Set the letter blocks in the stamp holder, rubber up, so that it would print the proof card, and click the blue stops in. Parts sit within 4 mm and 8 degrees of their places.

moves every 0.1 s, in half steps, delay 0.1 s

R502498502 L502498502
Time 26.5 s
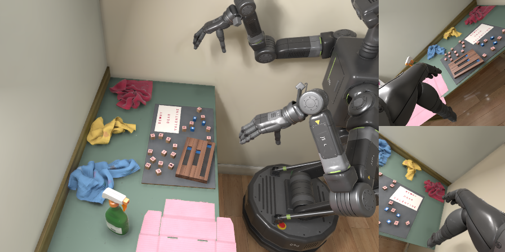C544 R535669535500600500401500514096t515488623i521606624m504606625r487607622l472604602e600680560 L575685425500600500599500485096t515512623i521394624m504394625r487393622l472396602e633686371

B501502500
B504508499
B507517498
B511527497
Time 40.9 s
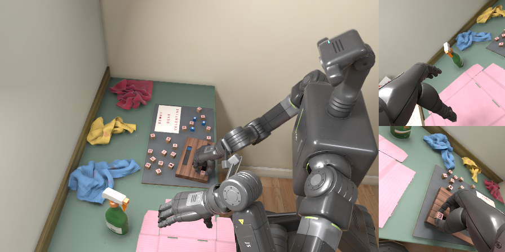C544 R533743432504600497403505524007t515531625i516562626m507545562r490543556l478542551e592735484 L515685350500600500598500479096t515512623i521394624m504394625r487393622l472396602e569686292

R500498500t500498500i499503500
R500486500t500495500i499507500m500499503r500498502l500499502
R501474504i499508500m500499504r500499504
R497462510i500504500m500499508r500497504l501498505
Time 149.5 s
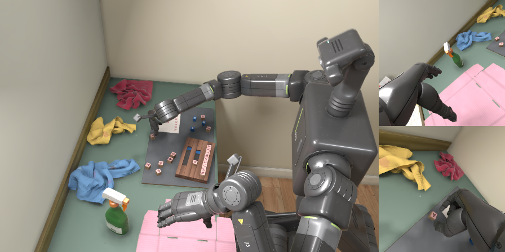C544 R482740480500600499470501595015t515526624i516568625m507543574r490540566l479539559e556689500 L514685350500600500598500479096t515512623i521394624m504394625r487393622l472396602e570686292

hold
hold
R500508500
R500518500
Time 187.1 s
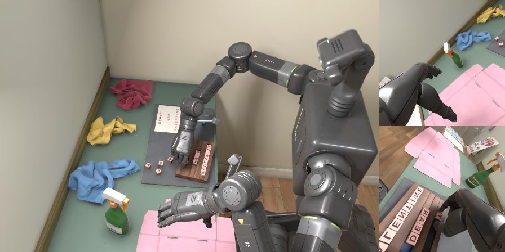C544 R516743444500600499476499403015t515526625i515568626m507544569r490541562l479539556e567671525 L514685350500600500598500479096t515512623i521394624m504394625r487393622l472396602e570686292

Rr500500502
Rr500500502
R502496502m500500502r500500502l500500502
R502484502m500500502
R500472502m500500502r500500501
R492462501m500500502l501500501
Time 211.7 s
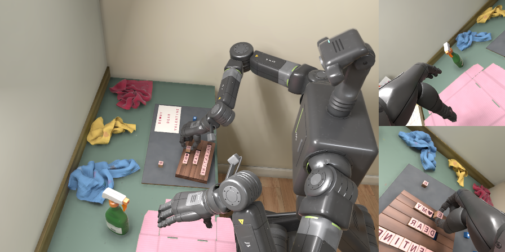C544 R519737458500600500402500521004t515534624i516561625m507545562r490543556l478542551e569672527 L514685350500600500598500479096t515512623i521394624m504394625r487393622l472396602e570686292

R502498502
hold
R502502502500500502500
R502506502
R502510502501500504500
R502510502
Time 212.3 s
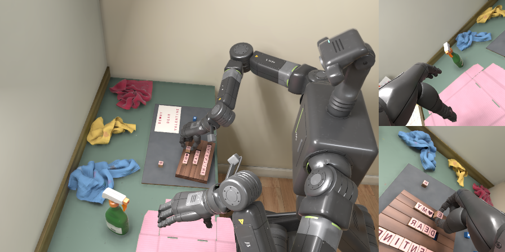C544 R519738458499600500402499521004t515534624i516561625m507545562r490543556l478542551e569673527 L514685350500600500598500479096t515512623i521394624m504394625r487393622l472396602e570686292

R502510502
R502510502
R502510502
R502510500
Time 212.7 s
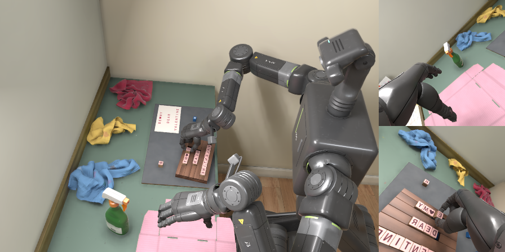C544 R519741458498600500402498521004t515534624i516561625m507545562r490543556l478542551e569674527 L515685350500600500598500479096t515512623i521394624m504394625r487393622l472396602e570686292

R500510498
R500510498
hold
R502502502
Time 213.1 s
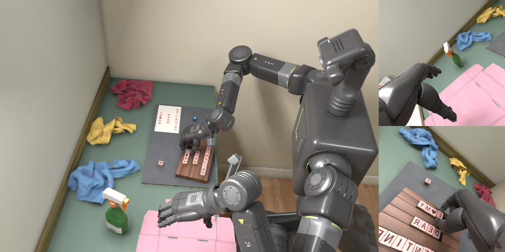C544 R519743457498600500402498521004t515534624i516561625m507545562r490543556l478542551e569676526 L514685350500600500598500479096t515512623i521394624m504394625r487393622l472396602e570686292

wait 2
Rt501507498i501493498
R502500502t500501500i500499500
Rt500499500i500501500
Rt500498500i500501500
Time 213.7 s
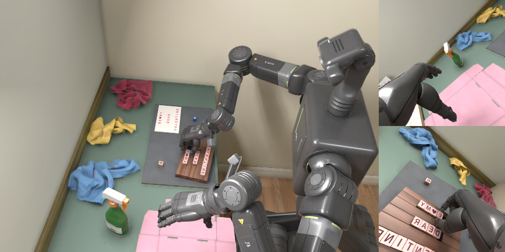C544 R519743457498600500402498521005t515533624i515562625m507545562r490543556l478542551e569676526 L514685350500600500598500479096t515512623i521394624m504394625r487393622l472396602e570686292

Rt500498500i500502500
Rt500497500i500502500
Rt500493500i500505500m500500502r500499502l500499501
Rt500492500i500503500m500499507r500498506l501498505
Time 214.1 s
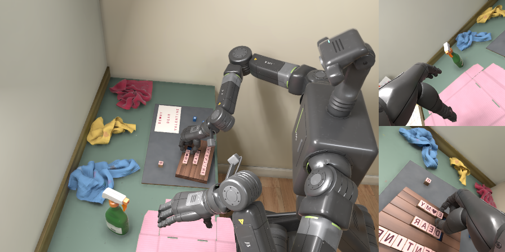C544 R519743457498600500402498521009t515531624i515565626m507545562r490543556l478542551e569676526 L515685350500600500598500479096t515512623i521394624m504394625r487393622l472396602e570686292

Rt500492500m500499509r500499504l500499504
Rm500499507r500497504l501499503
Rm500500505r500498504l500500502
hold
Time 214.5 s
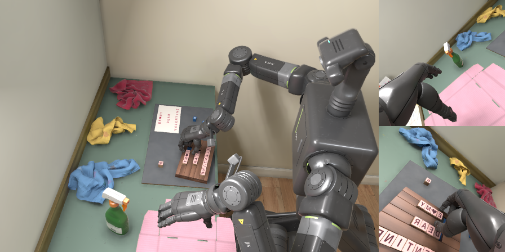C544 R519743457498600500402498521015t515525624i515568626m507543571r490541561l478540555e569676526 L514685350500600500598500479096t515512623i521394624m504394625r487393622l472396602e570686292

Rt500496501l500500502
Rr500500502
R502494502l501500502
R502482502
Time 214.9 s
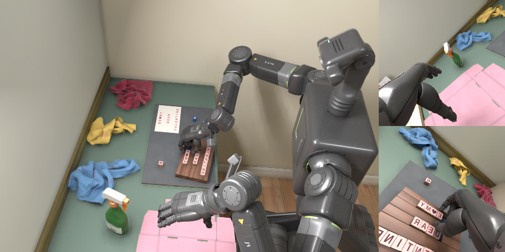C544 R519743457498600500402498521016t515525624i515568626m507543574r490539565l478539558e569676526 L514685350500600500598500479096t515512623i521394624m504394625r487393622l472396602e570686292

R498468498r500501501
R489460493500498502500t500499500l500500501e489474495
R467464482500494500500t500502500
R435480468500490498500t500503500
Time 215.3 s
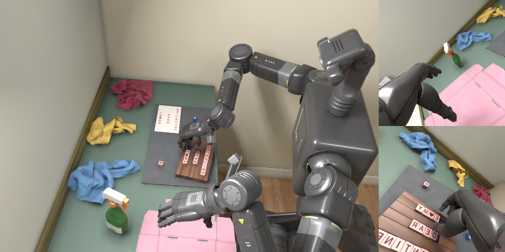C544 R517737456498600501402498520018t515522625i515568626m507543574r490540566l478540559e567672525 L515685350500600500598500479096t515512623i521394624m504394625r487393622l472396602e570686292

R407494454500488498500t500503500
R392506447500486498500e453502433
R401514450500486500500e457504433
R422518462498488500500
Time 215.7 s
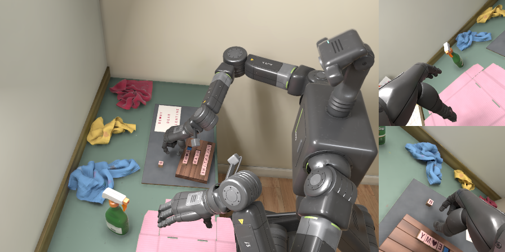C544 R499737447500600501401500511016t515525625i515568626m507543574r490540566l478540559e559672514 L514685349500600500598500479096t515512623i521394624m504394625r487393622l472396602e570686292

R455518478
R481510490
hold
hold
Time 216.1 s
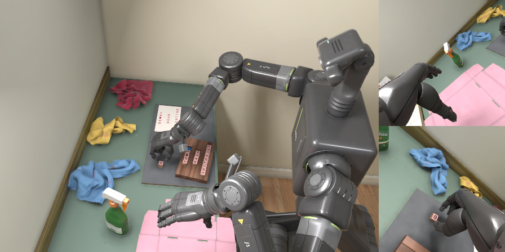C544 R492740444500600500400500508015t515525625i515568626m507543574r490540566l478540559e556673509 L515685350500600500598500479096t515512623i521394624m504394625r487393622l472396602e570686292

hold
R502510502
R502520502
R502528502
R502526502
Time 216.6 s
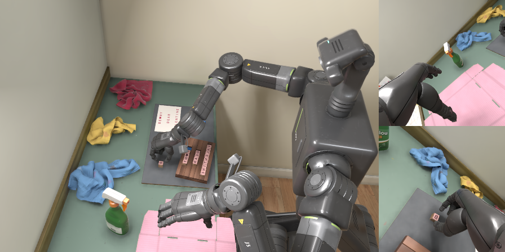C544 R493742444500600500400500509015t515525625i515568626m507543574r490540566l478540559e556675509 L514685350500600500598500479096t515512623i521394624m504394625r487393622l472396602e570686292

R502522502
R502514502
hold
hold
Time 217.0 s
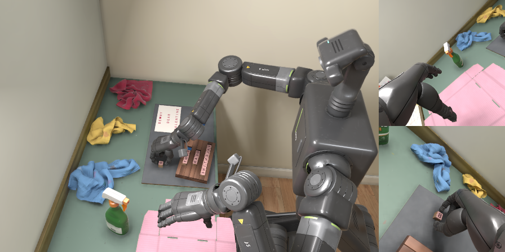C544 R493746444500600500400500509015t515525625i515568626m507543574r490540566l478540559e557678509 L514685350500600500598500479096t515512623i521394624m504394625r487393622l472396602e570686292

hold
Rt500503500i500496500
Rt500506500i500494500
Ri500494500
Rt500505500i501494500
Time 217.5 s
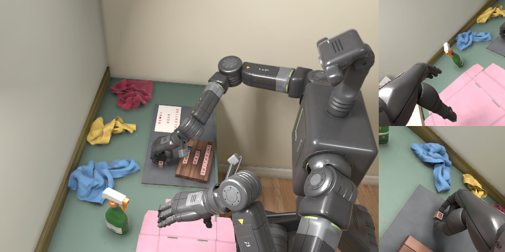C544 R493747444500600500400500509009t515529625i515563626m507543574r490540566l478540559e557678509 L514685350500600500598500479096t515512623i521394624m504394625r487393622l472396602e570686292

Rt500505500i501494500
Rt500502499i500497499
Rt500507497i500493497m500500499r500500499l501500499
Rt501512496i502488496m500500497r500500497l501500497
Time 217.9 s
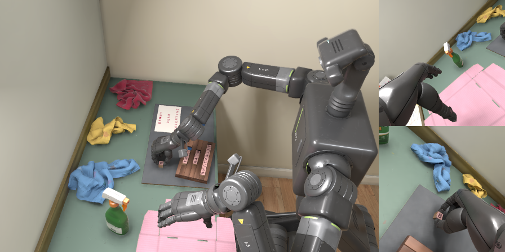C544 R493747444500600500400500509006t515531625i516561626m507543574r490540566l478540559e557678509 L514685350500600500598500479096t515512623i521394624m504394625r487393622l472396602e570686292

R502496502t501514496i502487496
R502484502m500500497r500500497l500500497
R502468502m500500497r500500497
R506446503m500500497r500500497l500500498e499468508
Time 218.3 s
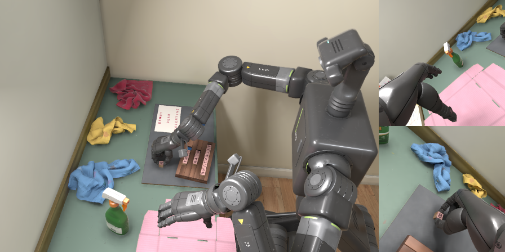C544 R493745444500600500400500509005t515532624i516560626m507544570r490540563l479540556e557676509 L514685350500600500598500479096t515512623i521394624m504394625r487393622l472396602e570686292

R515438508500502500500m500500497r500500497l501501498e502460514
R535450524500504500500
R557474539500508500500m500500497r500501497l500501498
R580492554500510500500
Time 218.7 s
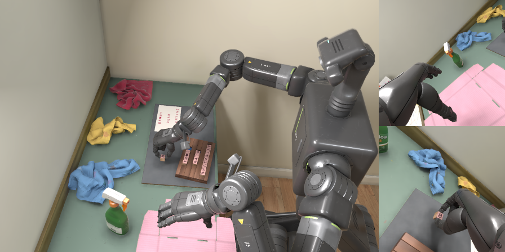C544 R496736446500600500401500510005t515532624i516560626m507544567r490540559l479541554e559671515 L514685349500600500598500479096t515512623i521394624m504394625r487393622l472396602e570686292

R588496559500512500500m500500497l500500498
R593500561502512500500m500501498r500501498l500501498e546494563
R586504557502510498500
R568508546502508498500
